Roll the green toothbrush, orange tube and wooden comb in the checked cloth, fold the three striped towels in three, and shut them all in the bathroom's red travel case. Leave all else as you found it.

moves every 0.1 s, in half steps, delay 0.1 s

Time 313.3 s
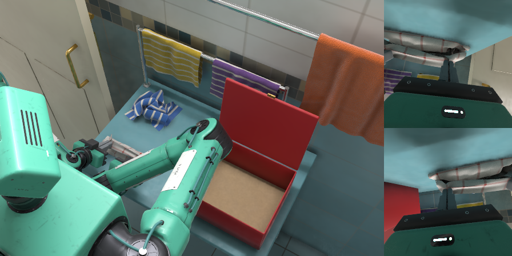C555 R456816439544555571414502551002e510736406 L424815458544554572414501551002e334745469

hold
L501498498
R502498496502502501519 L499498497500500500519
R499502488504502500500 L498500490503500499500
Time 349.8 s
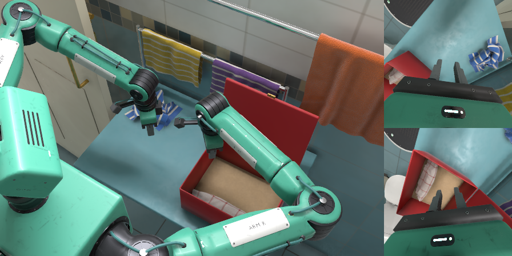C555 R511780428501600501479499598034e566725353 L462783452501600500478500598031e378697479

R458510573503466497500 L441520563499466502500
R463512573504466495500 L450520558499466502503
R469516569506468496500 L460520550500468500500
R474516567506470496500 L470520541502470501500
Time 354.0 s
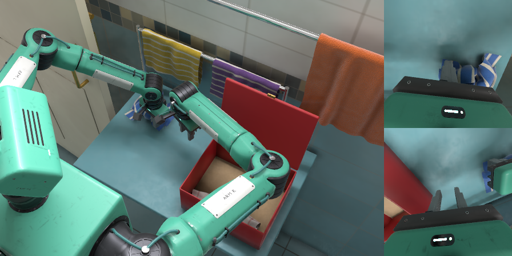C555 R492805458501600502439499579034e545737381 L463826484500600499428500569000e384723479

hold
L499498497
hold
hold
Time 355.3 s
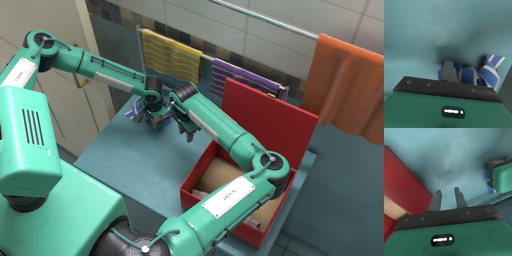C555 R492805457500600500440500580034e545737381 L463828484500600500428500569000e384725479

L501504498
hold
L499502497
L495502496
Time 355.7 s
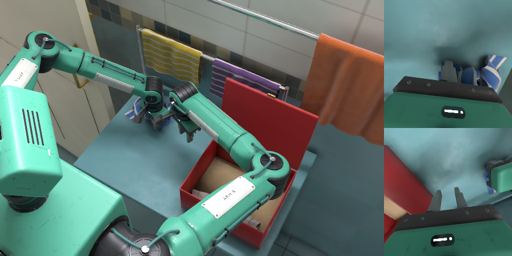C555 R492805457500600500440500580034e545737381 L463829484500600500428500569000e384725478

L493502492
L489504486
L485502480
L480502476
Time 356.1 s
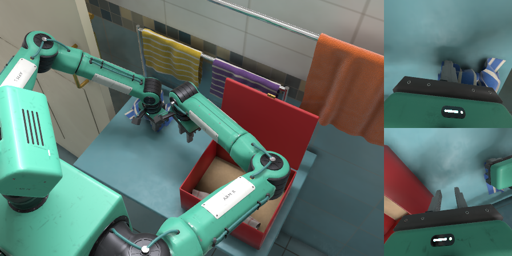C555 R492805457500600500440500580034e545737381 L462829483500600500428500569000e383725479

L479502473
L477502472
L477502472
L478502470
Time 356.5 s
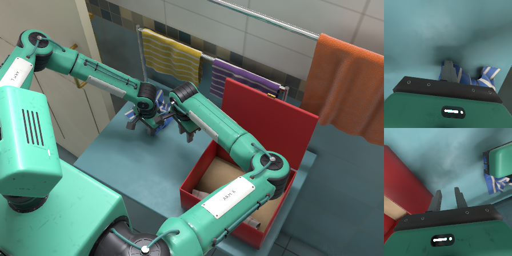C555 R492805457500600500440500580034e545737381 L458829477500600500428500569000e379724479

L479502473
L479502473
L478502470
L479502473
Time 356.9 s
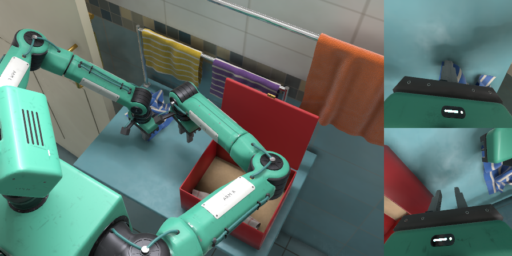C555 R492805457500600500440500580034e545737381 L453829472500600500428500569000e376724480

L482502477
L485502480
L488502483
L491502487
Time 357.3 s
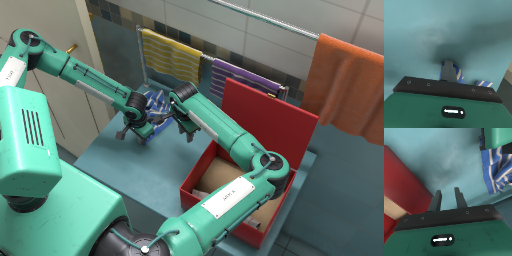C555 R492805457500600500440500580034e545737381 L450829468500600500428500569000e373724480

hold
hold
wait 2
R495498491500502500500 L498484499499502502510
R490498482500506500500 L497464501499506502500
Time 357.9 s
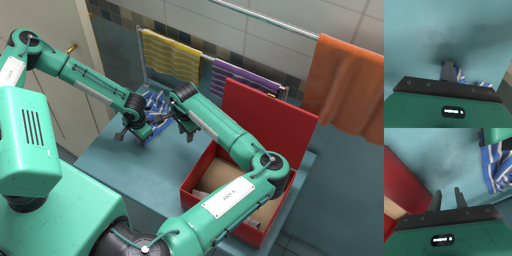C555 R492805457500600500440500580034e545737381 L449829467500600500428500569000e372724480

R485498476500508500500 L500446504500512500500
R484498473500510500500 L501440507500514500503
R486498474500514500500 L506448511500518500500
R488498477500516500500 L509462515500522500504e506478501
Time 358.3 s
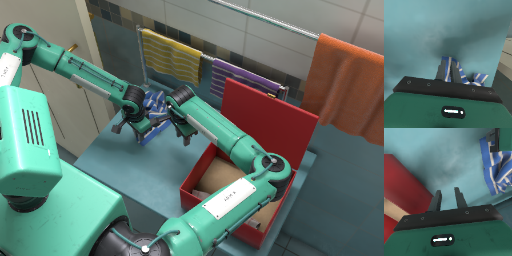C555 R489805453500600500445500584034e546738380 L449819468500600500433500575013e370718480

R487500481500518500500 L516470523500526500500e515480500
R486502483500520500500 L520474529500530500505
R485502484500522500500 L524476535500532500500
R486500487500522500500 L526478540500534500504
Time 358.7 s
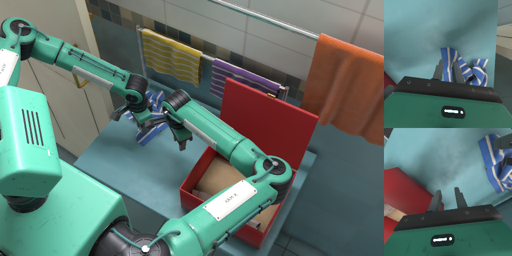C555 R486806449500600500457500590034e547739379 L452812473500600500449500586022e371714481

R485500489500524500500 L527482543500536500500
R486500492500526500500 L527486543500536500504
R488502497500526500500 L526490540500536500500
R489502500500526500500 L526494536501536498500
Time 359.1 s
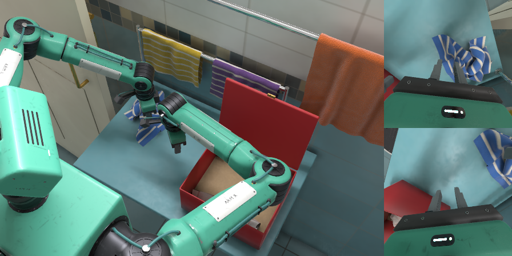C555 R483806447500600500474500597034e546741379 L458809483499600499473500596030e375714480

R488504503500528500500 L523498532501534498500e529508498
R481506507500528500500e490512507 L524500529500532500500e533506495
R476506513500530500500 L530502527500532500500
R472506518500532500500 L531506523500534500503
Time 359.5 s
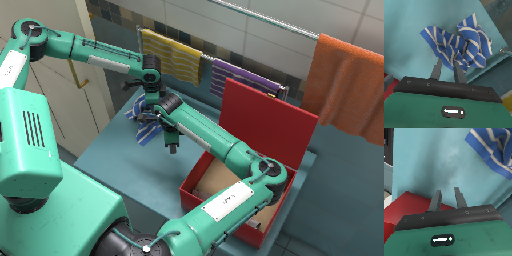C555 R480807448500600500495500600034e544744380 L464808490499600499499501600030e380715480

R467512520500532500500 L532512521503534499500
R463512523500532500500 L535510520501534498500
R460512526502532501500 L532512517500534500500
R459514528502532501500 L528514515501532498500
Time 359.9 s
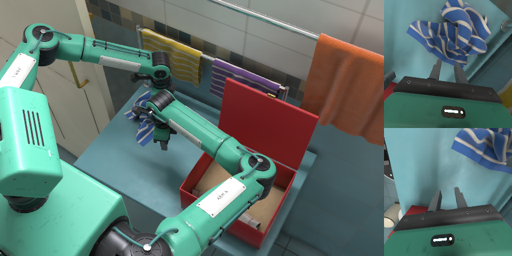C555 R473810453500600500519500598034e537746386 L471811496499600499525501597033e387719479

R461514528500532500500 L525514513501530498500e537520490
R461514528500532500500 L520514514500528500500e534518489
R457518531500530500500 L517514510500526500500e529520489
R457522533502528501500 L514518508503524499500e528522491
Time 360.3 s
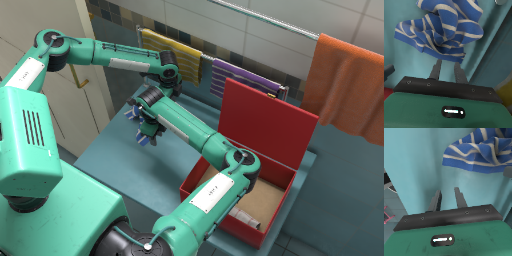C555 R465813459500600500543500590034e528750391 L476814499499600499547501588033e394723477

R461522533503526499500 L510520507503520499500
R464520530501522498500 L508518506500518500500
R472514523500516500500 L505512502500514500500
R480508515502512501500 L503508499500508500500
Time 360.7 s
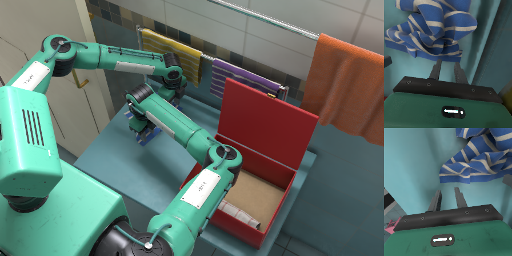C555 R456818467500600500560500580034e516753397 L479818502499600499561501580033e398726475

R490504507 L503502499
hold
R501498498500500500500
L499498497
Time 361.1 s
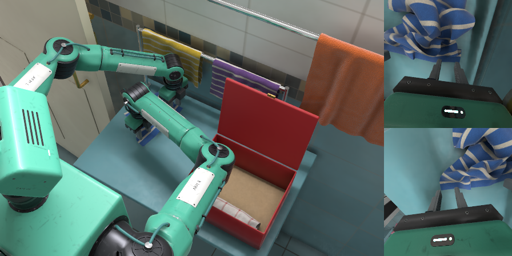C555 R453820469500600500564500577034e513753398 L480820502499600499563501577033e399728474

hold
hold
hold
R502504496 L501504498501498498500
R503512499500502500500 L503512499501496498500
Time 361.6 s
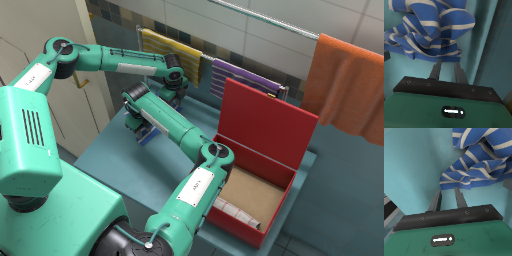C555 R453820469500600500564500577034e513753398 L480820502499600499563501577033e399728474

R503522499 L502518501502492501500
R502526501502504501500 L504522502502490501500
R504526500 L503524499501490498500
R503522499500502500500 L503520499501490498500
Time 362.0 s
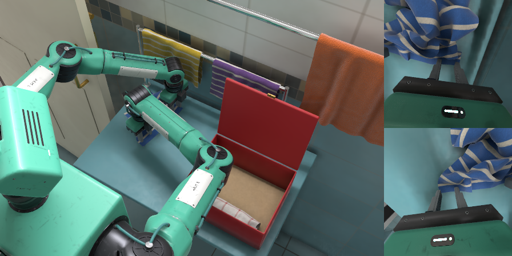C555 R454825470500600500566500575034e512755398 L480825503500600500558500581033e400730474

R501516498500502500500 L502514501
R501510498 L503508499500496500500
R503504499 L501502498
hold
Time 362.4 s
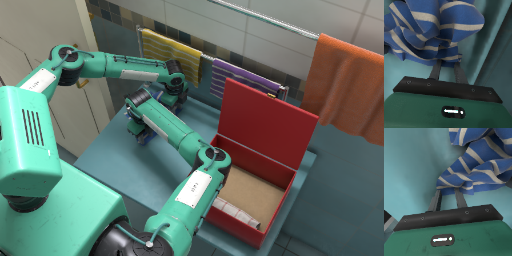C555 R454829470500600500566500575034e511757397 L481828503500600500555500584033e402733473

L499498497
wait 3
R499500497 L499500497
R499504497 L499502497
R501504498 L501504498
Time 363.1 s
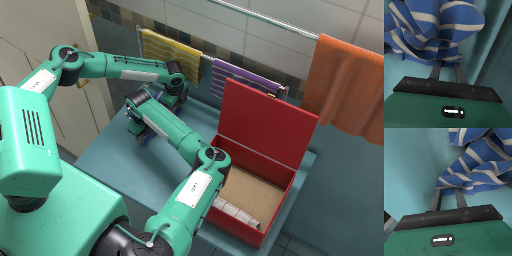C555 R454829470500600500566500575034e510757397 L481828503500600500555500584033e402734472

R502504496 L501504498
R502504496 L500506496
R501506498
R501506498 L499504497
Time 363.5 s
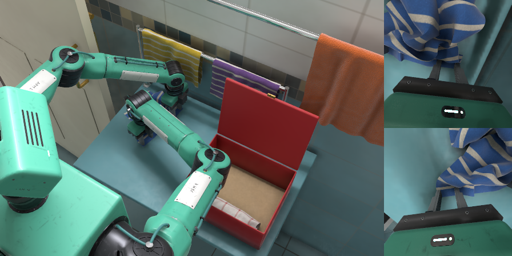C555 R454830470500600500566500575034e510758397 L481829503501600500554499584033e402734472

R501506498500500500494 L499504497500500500495
hold
R503504499500500500490 L498506495500500500495
R503504499
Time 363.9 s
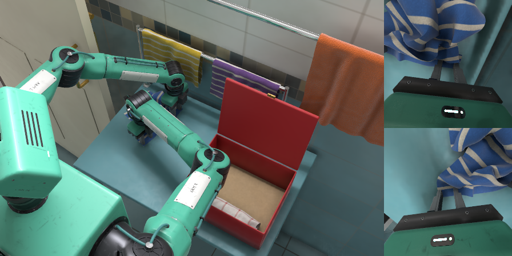C555 R454830470500600500566500575024e510758397 L481829503501600501554499584023e402734472

R503504499500500500494 L496504494499500502495
R504504500
R504504500500500500495 L498504495500500500495
L496506494
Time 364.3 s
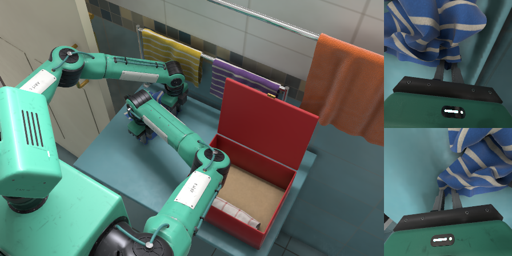C555 R454830471500600500566500575014e510758397 L481829503500600500554499584013e402734472

R502504501500502500493 L496504494500500500493
R504504502500502500493 L496504494499500502493
R504504502500500500495 L496506494500500500495
hold
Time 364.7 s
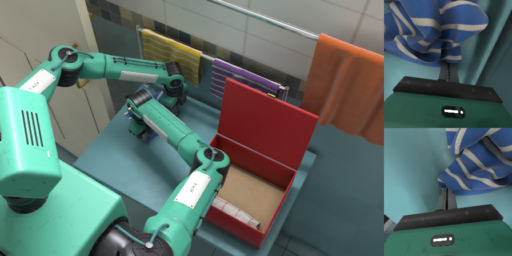C555 R455830471500600500567500575000e510757397 L480829502501600500555499584002e401734472

hold
L497504497499500502500
hold
hold
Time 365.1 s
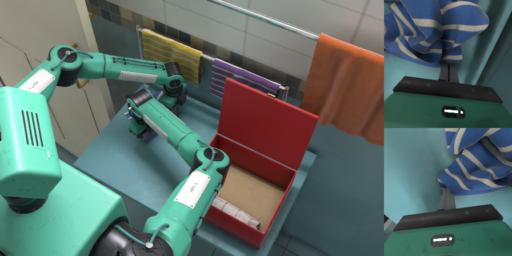C555 R455830471500600500567500575000e510757398 L480829502501600501554499584002e401734473

R501496498
R501492498500500500510
R501486498500500500508
R500482496500500500517
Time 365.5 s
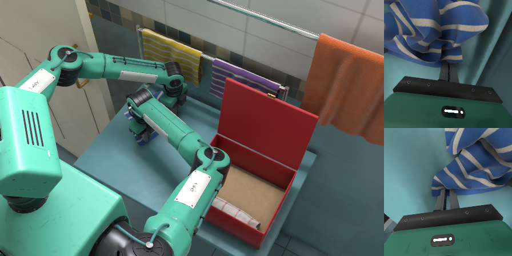C555 R455829471500600500567500575010e510757398 L480829502501600500554499584002e401734473

R500480496
R499482497500500500522
R499486497
R499490497
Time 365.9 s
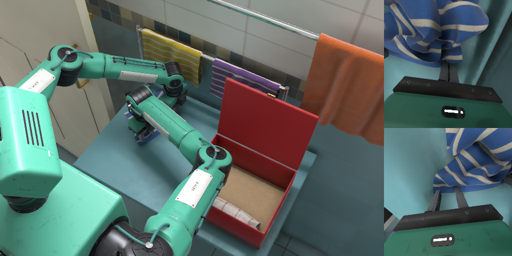C555 R455826471500600500567500575037e511756398 L480829502501600500554499584002e401734473

hold
hold
hold
R498504495500506500500
R497510492500510500503
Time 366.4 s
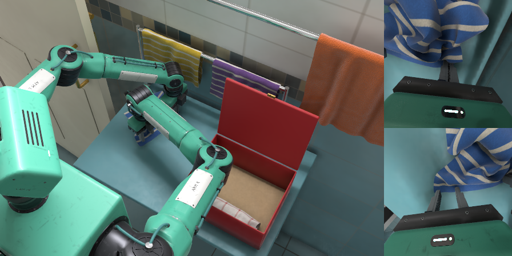C555 R455825471500600500567500575037e511755398 L480829502501600500554499584002e401734473

R497512492500512500500
R498510495500512500500
R498510495500512500500
R497510492500512500500
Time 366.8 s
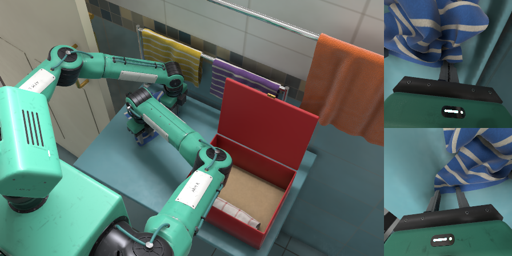C555 R454828470500600500573500569040e511757397 L480829502501600500554499584002e401734473

hold
hold
hold
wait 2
R501502498
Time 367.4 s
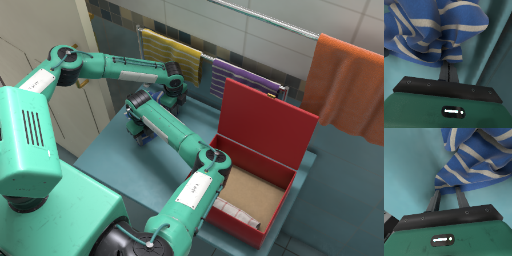C555 R454829469500600500576500565040e511758397 L480829502501600500554499584002e401734473

R501504498
R499506497
R499506497
R501506498
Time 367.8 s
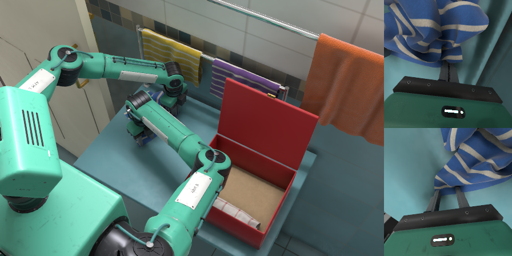C555 R454830469500600500576500565040e510758397 L480829502501600500554499584002e401734473

R501506498
hold
R501506498500500500495
R502504501
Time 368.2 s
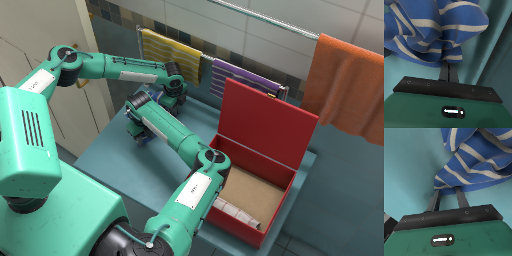C555 R454830469500600500576500565040e510758397 L480829502501600501554499584002e401734473

R504504502499500502494
R504506500
R504506500500500500495
R506506501
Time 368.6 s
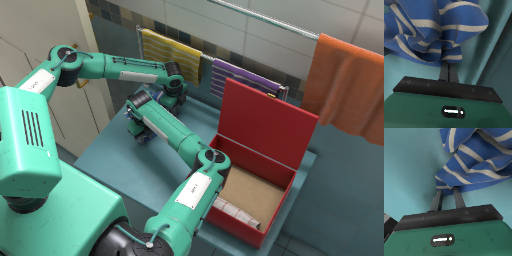C555 R454830470500600500576500565024e510758397 L480829502501600500555499584002e401734473

R506504501500500500495
R506504501
R506506501500500500494
R506506501
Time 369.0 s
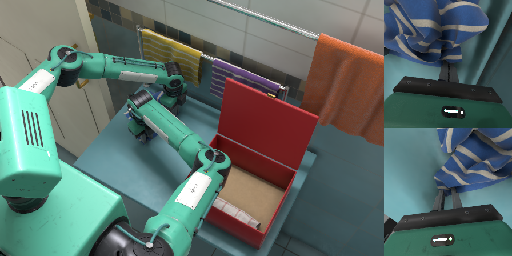C555 R455830470500600500576500565013e510758397 L480829502501600500555499584002e401734473

R506504501500502500494
R508506501500502500494
R508506501
R506504501
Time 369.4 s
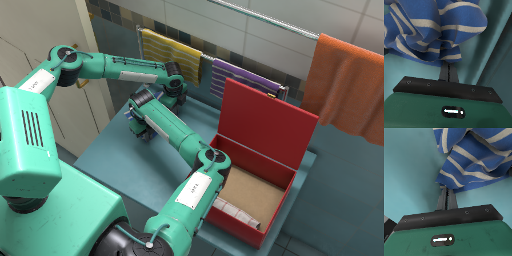C555 R456830471500600500576500565005e510758397 L480829502501600500554499584002e401734473

hold
R503506499498500499495
hold
R502506496500500500500
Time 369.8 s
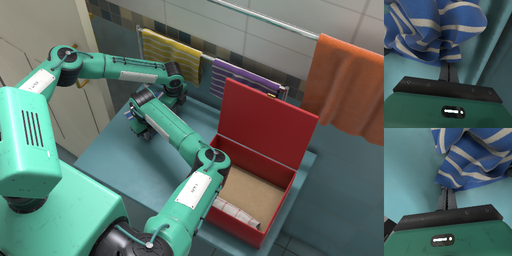C555 R457830472500600500576500565003e510758397 L480829502500600500554499584002e401734473

hold
hold
R506492492500498500500 L505490494
R513474486500494500500 L509474489500498500500
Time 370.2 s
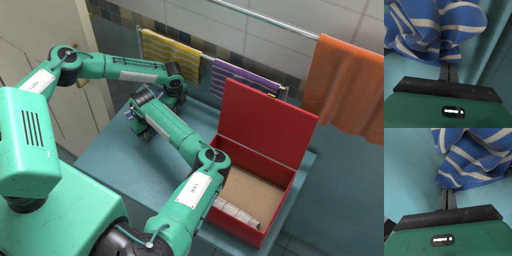C555 R457830471500600500576500565003e510758397 L480829502500600500554500584002e401734473

R517454481500490500500 L514454484500494500500
R520442476498488499500 L513444482500492500500
R518438475498486499500 L507440484500492500500
R518442475500484500500 L501442487499490502500e496468505
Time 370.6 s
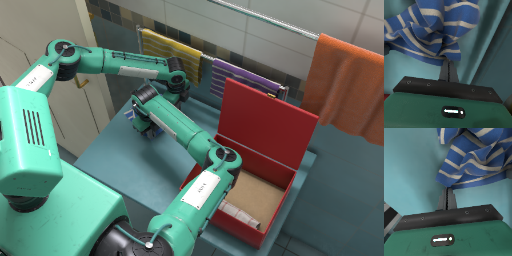C555 R461820468500600500571500570003e517754396 L483819499500600500551500586002e400729474

R516444474499480502500 L495444491499488502500e493464506
R516446474499478502500 L492446490500484500500
R514446473498476499500 L488446488500482500500
R512446473498472499500 L484446486500480500500
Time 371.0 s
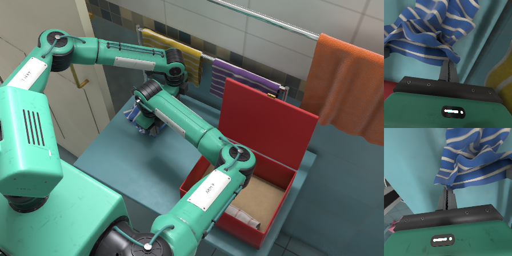C555 R464808463500600500560500580003e526748393 L481808497500600500542500591002e397721476

R512446473500470500500 L482446485500478500500
R512450473500470500500 L482448485502476501500e480466506
R511450472498470499500e512486497 L481450485500476500500e482466505
R511452472498470499500e522476490 L481450485499476502500
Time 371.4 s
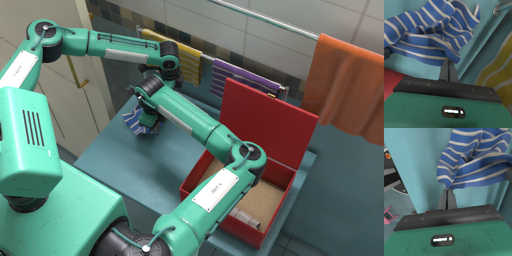C555 R467797457500600500541500591003e532742392 L478796494500600501526499597002e391714478

R507452475499472502500 L479450484500476500500
R504454476499472502500 L479454484500478500500
R506454476500472500500 L477454483500478500500
R505456478498474499500 L477454483502478501500
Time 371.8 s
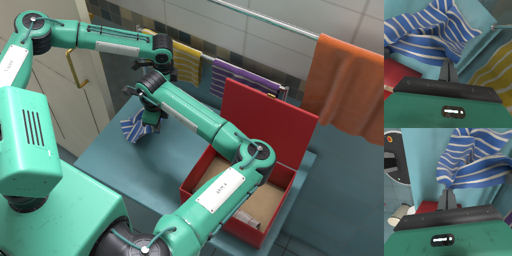C555 R468787453500600500520500598003e537736390 L473786490500600500509500600002e385707479

R505456478498474499500 L475454482502478501500
R505456478500472500500 L472456483499478502500
R505458478500472500500 L472458483499478502500e474474499
R505458480498472499500 L471458481500478500500e472470498
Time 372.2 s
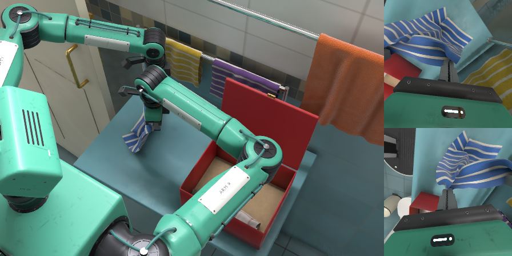C555 R470778449500600501500499600003e540731388 L468777486500600500493500600002e379701479

R505460480498472499500 L470458480500478500500
R503460479500472500500 L470458480502478501500
R503460479499474502500 L469460477502476501500
R503460479497474501500 L469458475500476500500
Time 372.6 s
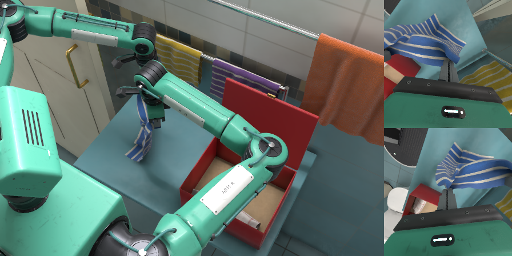C555 R471769445500600501480499598003e543726387 L462768482500600500477500597002e372695479

R503460479498472499500 L469458475500478500500
R500460480500472500500 L469460475501478503500
R500458480500474500500e505464498 L470460473501476503500
R500458480498474499500e508446497 L471458472500476500500
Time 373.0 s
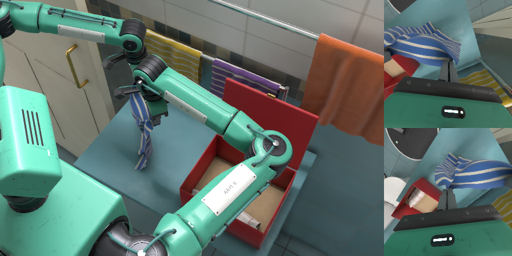C555 R471761442499600501461499592003e544721386 L455760476500600500460500592002e365690478

R498458479498474499500 L470458469500476500500e475474491
R498458479498472499500 L469458466501474503500e475468491
R498458479500472500500 L470456464501474503500e478470490
R498462479500474500500e504468495 L469460462501474503500e476476489
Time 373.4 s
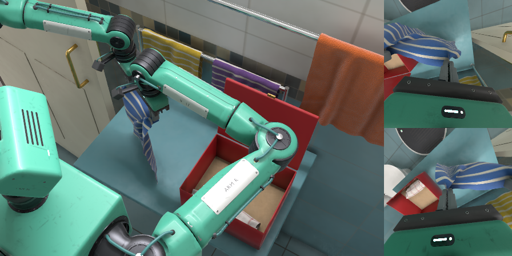C555 R470752438500600500443500582003e546712385 L449751469500600500444500583002e358684476

R498460479498474499500e503448493 L469458462500472500500
R496458479498472499500 L468458459500472500500
R496458480500472500500 L465458456501472503500
R496460480500472500500 L467460457501472503500
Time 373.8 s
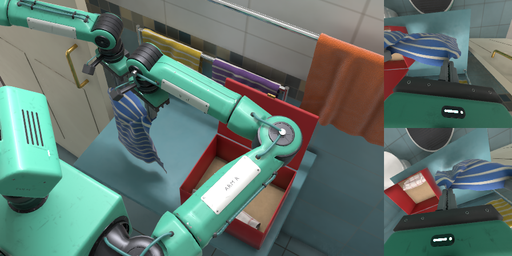C555 R469743434499600500428500569003e546703384 L443742460501600500428500570002e352679473

R497464481498476499500e497468497 L470464460499474502500
R497468483499478497500e500452491 L474468464499478502500
R497474488500484500500e499466493 L480474471500484500500
R500482491500488500500e500484496 L485482480502488501500
